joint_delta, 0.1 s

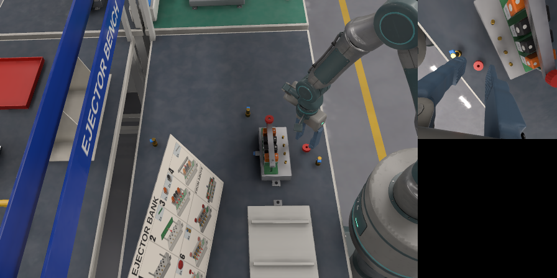R joints 33 28 131 2 20 90, 365 -216 88, 1 1 -100, 81 -59 0, 42. Torso joints 269. Base. Camera 469 581 1227, 15 -54 -83, -98 -18 -6

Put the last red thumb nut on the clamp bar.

R521531504487462364500 B500500500
